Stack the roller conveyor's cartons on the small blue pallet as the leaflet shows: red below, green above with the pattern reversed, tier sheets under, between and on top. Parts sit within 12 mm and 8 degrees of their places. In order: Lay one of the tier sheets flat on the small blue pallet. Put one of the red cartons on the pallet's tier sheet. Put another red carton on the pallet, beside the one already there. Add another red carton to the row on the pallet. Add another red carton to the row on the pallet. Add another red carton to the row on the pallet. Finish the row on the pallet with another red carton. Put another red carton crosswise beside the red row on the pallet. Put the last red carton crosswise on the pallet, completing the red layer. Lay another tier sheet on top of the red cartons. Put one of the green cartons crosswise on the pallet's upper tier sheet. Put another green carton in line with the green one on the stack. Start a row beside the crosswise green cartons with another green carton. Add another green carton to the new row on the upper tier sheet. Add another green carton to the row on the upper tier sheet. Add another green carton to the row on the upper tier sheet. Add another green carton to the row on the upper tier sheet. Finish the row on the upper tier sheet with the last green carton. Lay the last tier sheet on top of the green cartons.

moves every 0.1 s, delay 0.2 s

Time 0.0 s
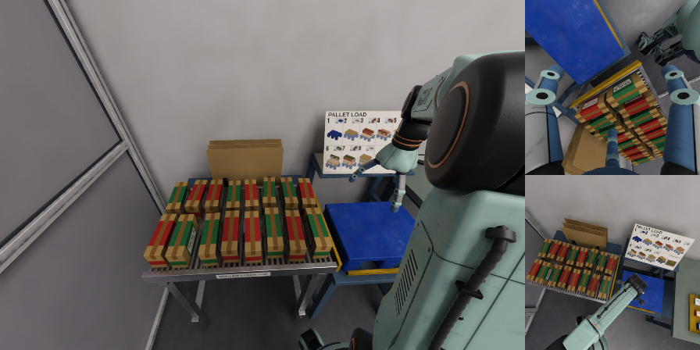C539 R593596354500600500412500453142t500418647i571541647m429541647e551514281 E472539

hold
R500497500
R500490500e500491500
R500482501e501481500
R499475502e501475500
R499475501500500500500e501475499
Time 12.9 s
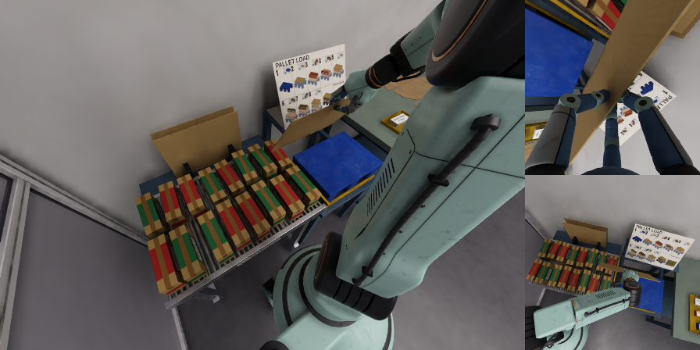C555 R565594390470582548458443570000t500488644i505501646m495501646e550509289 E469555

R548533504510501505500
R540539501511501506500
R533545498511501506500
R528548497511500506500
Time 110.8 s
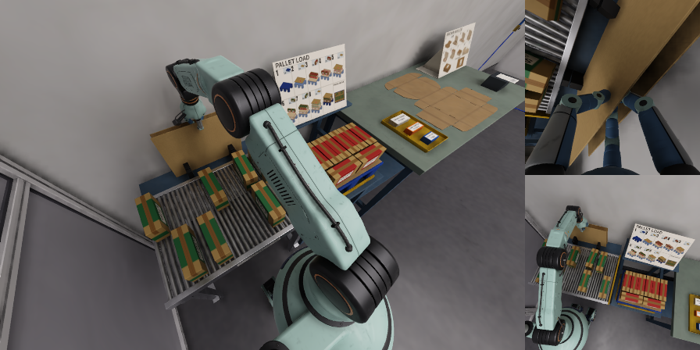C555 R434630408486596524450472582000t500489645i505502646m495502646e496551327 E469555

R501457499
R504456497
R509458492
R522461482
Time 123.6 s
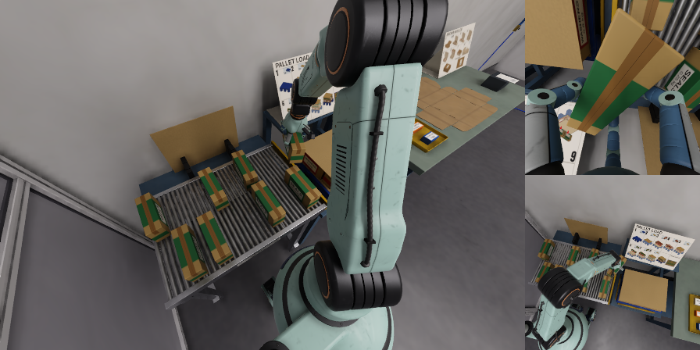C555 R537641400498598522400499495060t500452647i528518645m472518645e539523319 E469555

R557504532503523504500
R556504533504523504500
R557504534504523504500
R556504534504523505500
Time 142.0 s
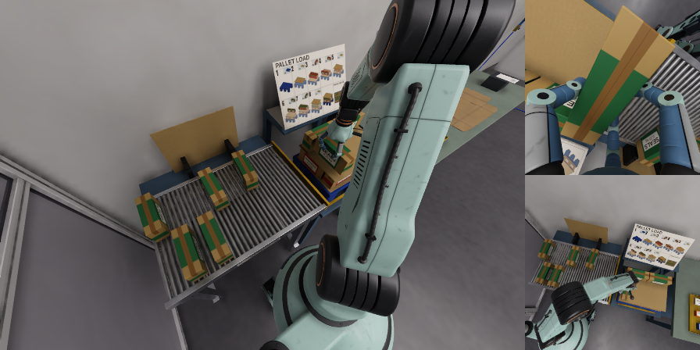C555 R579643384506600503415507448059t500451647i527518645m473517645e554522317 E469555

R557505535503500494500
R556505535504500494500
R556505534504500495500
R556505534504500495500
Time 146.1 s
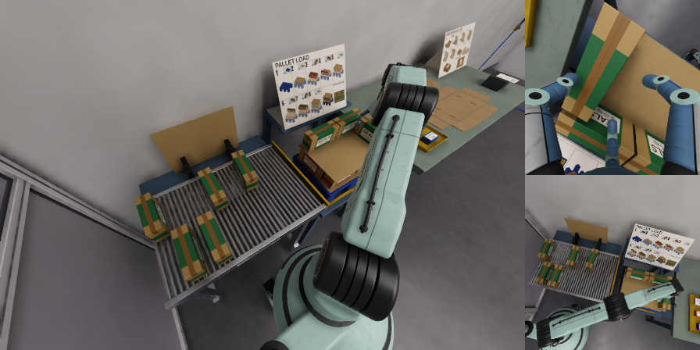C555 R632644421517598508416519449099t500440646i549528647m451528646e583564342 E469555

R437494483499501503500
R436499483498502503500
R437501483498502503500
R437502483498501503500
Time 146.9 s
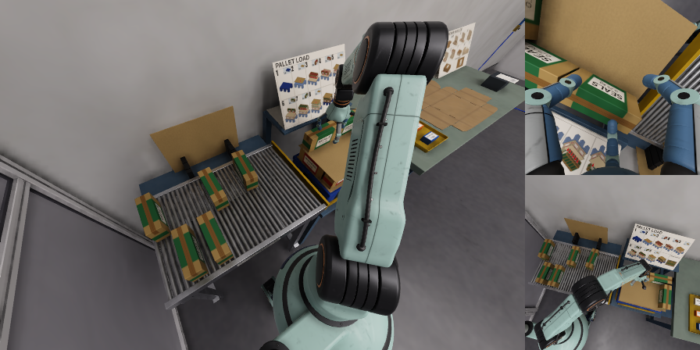C555 R578640407511599505413512451097t500443647i549528647m451528646e556535331 E469555

R436504483498502504500
R436505483
R436507483499501503500
R437510483499501503500
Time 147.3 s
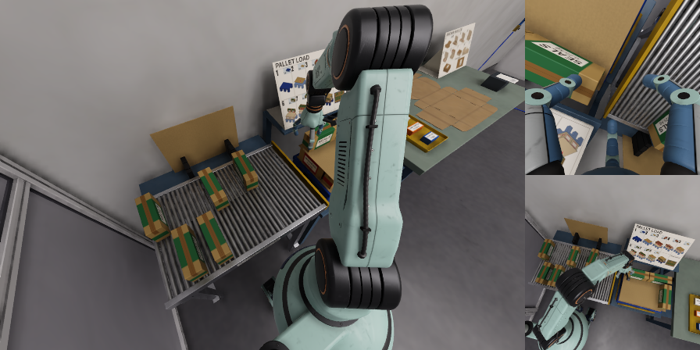C555 R550642399507600503412507453097t500443647i549528647m451528646e544530327 E469555

R437512484499501503500
R438513483
R438514483499500502500
R438515483499500503500
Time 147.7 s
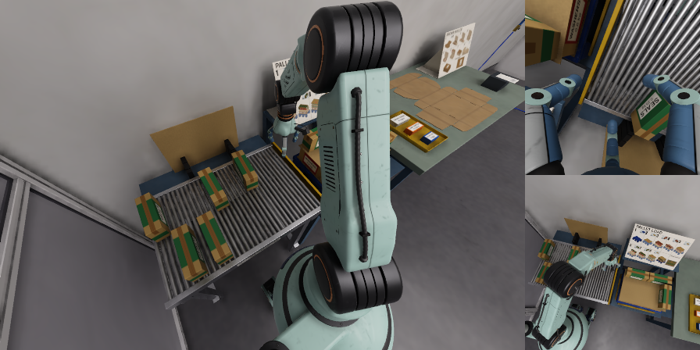C555 R523646392504600502411505454097t500443647i549528647m451528646e533528324 E469555

R438515483499501503500
R439514484499501502500
R442513485499501502500
R455511488
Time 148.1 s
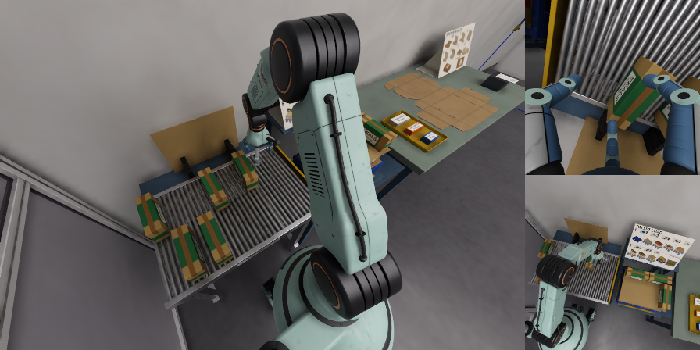C555 R496653384502600501411502455097t500443647i549528647m451528646e521531324 E469555

R471507492500500502500
R486503497
hold
hold
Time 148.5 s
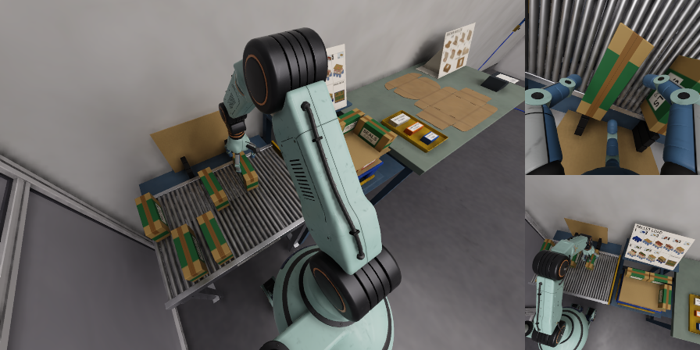C555 R478656380501600500410501456097t500443647i549528647m451528646e511536324 E469555

hold
R501508499
R502516499499499500500
R502522499
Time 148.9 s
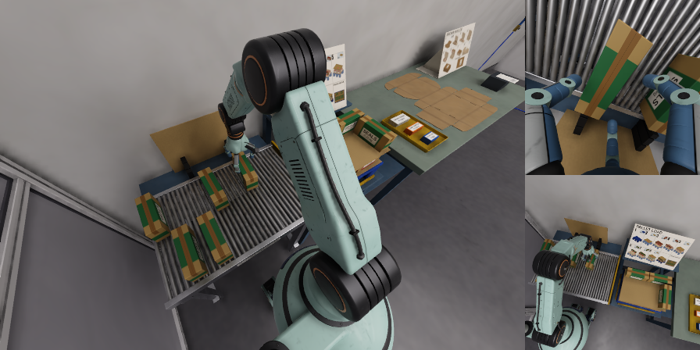C555 R478657380500600500410500456097t500443647i549528647m451528646e511536324 E469555

R500523500t500505500i495497500m506497500
R500521500t500511500i490494500m511494500
R500517500i490494500m511494500
R500510500t500508500i491495500m505497500
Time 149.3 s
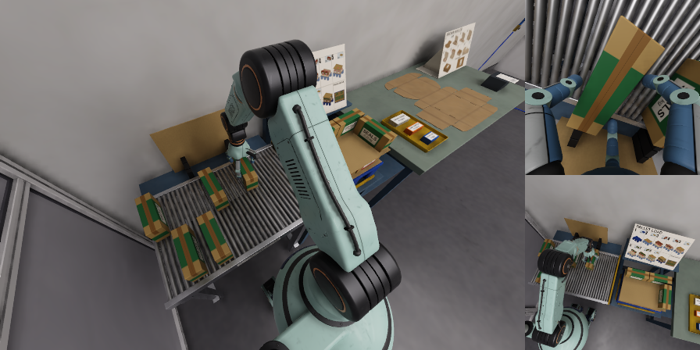C555 R478666379500600499411500455092t500446647i547527647m454527646e509540327 E469555

Rt500498500i496498500m504498500
R500501500t500501500i499499500m501499500
Rt500510499i490493498m512493498
Rt500520496i479487494m521487494
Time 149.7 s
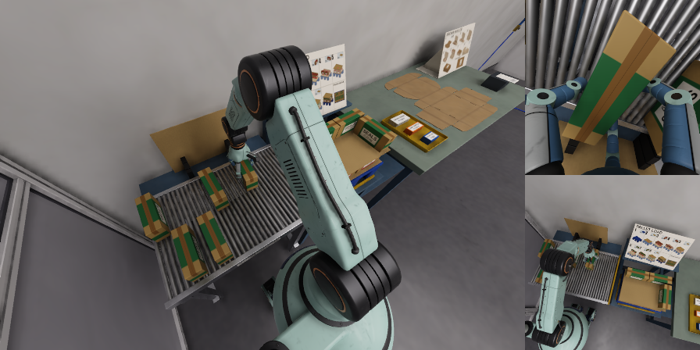C555 R478670380500600499411500455077t500451647i539523647m461523647e508543329 E469555

Rt500525494i473483490m527483490
Rt500525494i479484492m520484492
Rt500530492i484482493m516482493
Rt500527493i490482494m511482494
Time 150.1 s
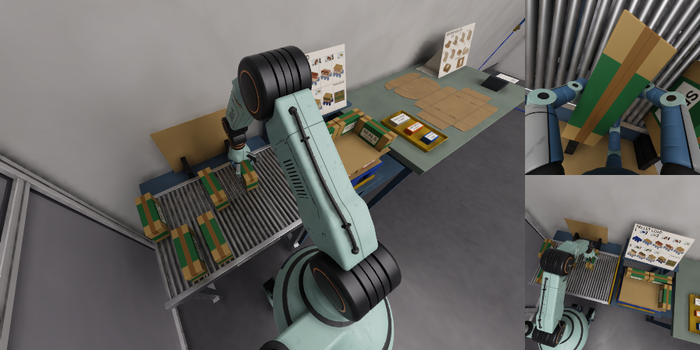C555 R479670380500600499411500455058t500453646i525520644m475520644e508543329 E469555

Ri490481494m510481494
R500498500i491480494m509480494
R500491500
R501481500i492480494m508480494
R503466499i493480494
R508453499i494480495m507480495
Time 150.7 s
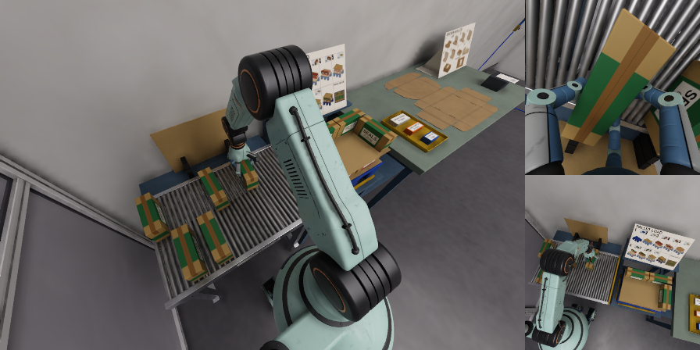C555 R479669379500600499411500455057t500452646i525519644m476519644e508542328 E469555

R521447497i483486492m517486492
R535452495500499500500
R549466493500498500500
R559480492500498499500i486483492m512485493
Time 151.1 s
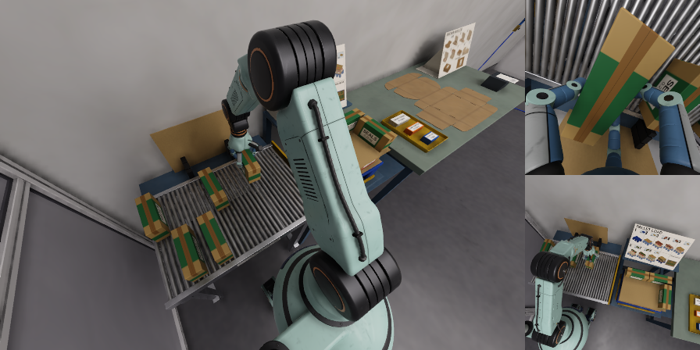C555 R481653379500600500411500455057t500452646i525518644m476518644e515531321 E469555

R564491491500498499500
R565497491500498499500i489483493m510483493
R566499491500498499500
R565499491500498499500
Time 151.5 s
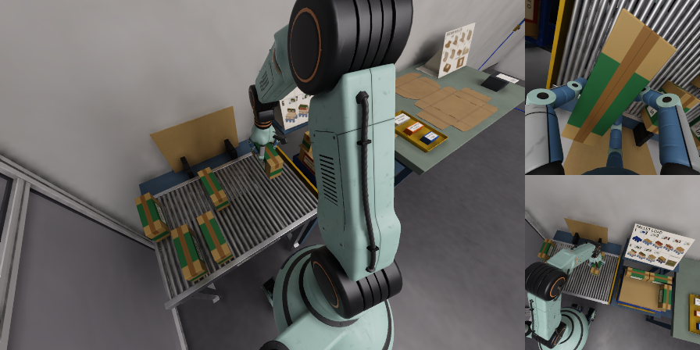C555 R507640375499600500412499452053t500453646i520520643m481519643e527521313 E469555

R566500491500498499500i490482493m510482493
R565500493500498499500
R566501500500498498500
R564502508501499496500i490482493m509482493
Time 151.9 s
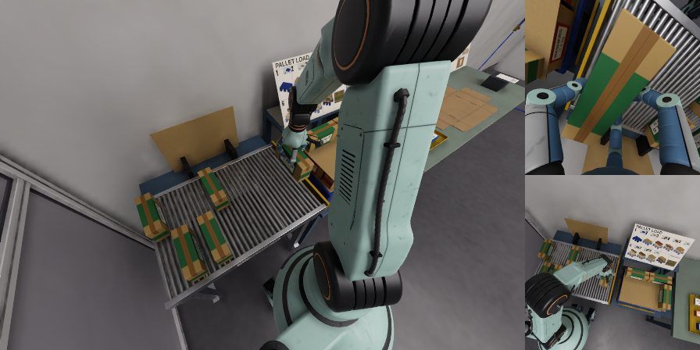C555 R532640372499600500413499450053t500453646i520519644m480519643e538517309 E469555

R562504519502500495500
R558505528503500494500
R557505533504499494500i491481493m508481493
R556505535504500494500
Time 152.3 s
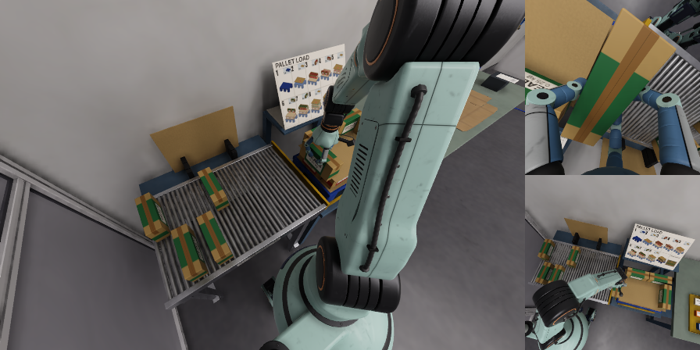C555 R563641374502600502414502448053t500452646i521519644m480519643e548518312 E469555

R556506536504500493500
R556506536504500493500
R556506536504500493500
R556506536504500494500i492481494m507481494
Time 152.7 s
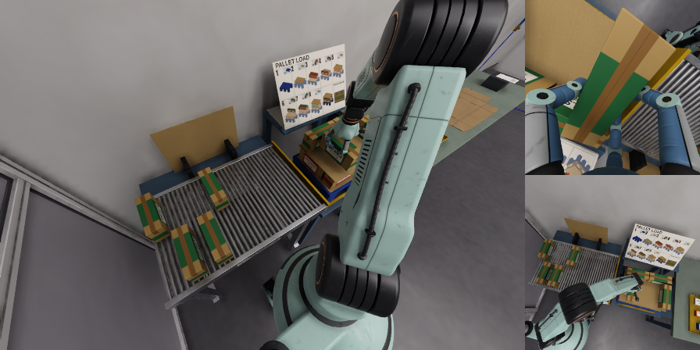C555 R588644389510599507415512448052t500452646i521519644m480519643e558526322 E469555

R553506534504500494500
R548505531504500494500
R535503523503500495500
R523502515
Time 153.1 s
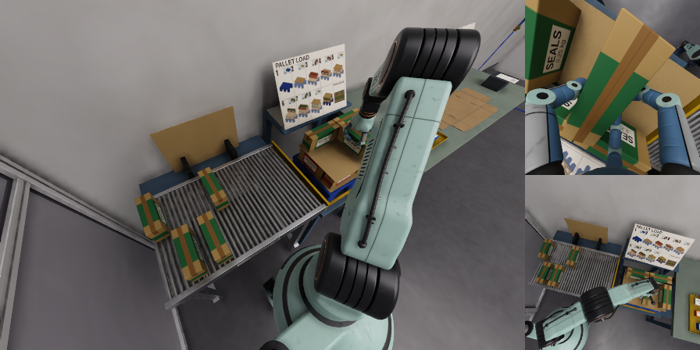C555 R612646404517598511416520449052t500452646i521519644m480518643e569538331 E469555

R511501507i493481494m506481494
hold
R500500501501500499500
Ri494481494
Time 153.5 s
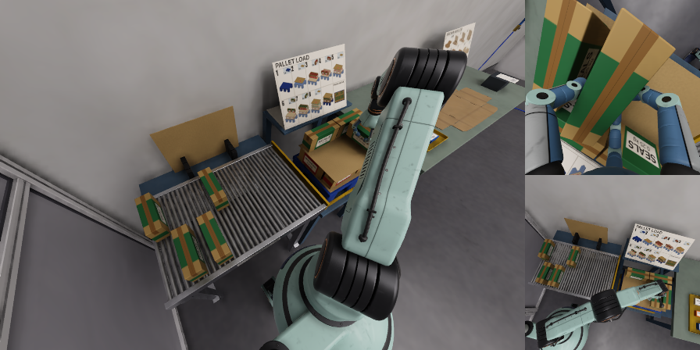C555 R623648411521597513417525449052t500452646i521518644m480518643e574545335 E469555

hold
R500503503500500499500i495480494m505481494
R501508506500500498500
R502511507500501498500
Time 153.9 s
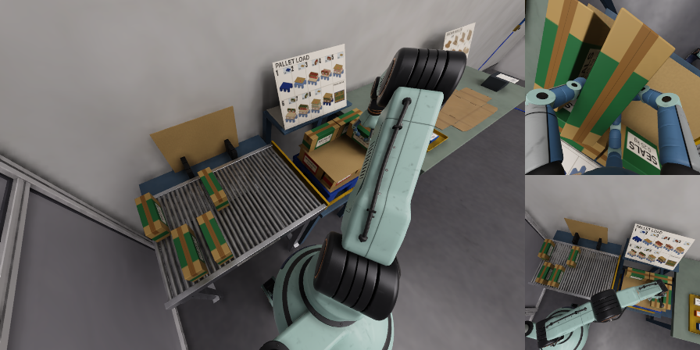C555 R623648411522597514418526450053t500452646i521518644m480518643e574545335 E469555

R502511507501501498500
R501510505m504481495
R501507503
hold
